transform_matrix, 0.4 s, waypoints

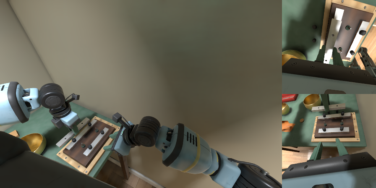R 322 228 961, -6 74 -67, 100 7 0, 44. L 327 423 948, -1 0 -100, -17 -99 1, 23. Base. Camera 125 27 1428, 73 24 -64, 32 -95 0
right matrix: -0.048 0.997 -0.057 0.322 0.667 0.075 0.741 0.228 0.744 -0.003 -0.669 0.961; gripper: 0.044
left matrix: 0.986 -0.165 -0.007 0.327 -0.165 -0.986 -0.004 0.423 -0.006 0.005 -1.000 0.948; gripper: 0.023
base: 0.000 0.000 0.000

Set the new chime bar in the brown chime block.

right matrix: -0.047 0.997 -0.058 0.322 0.668 0.075 0.741 0.228 0.743 -0.004 -0.669 0.961
left matrix: 0.990 -0.142 -0.004 0.344 -0.143 -0.990 -0.011 0.366 -0.003 0.011 -1.000 0.938; gripper: 0.000
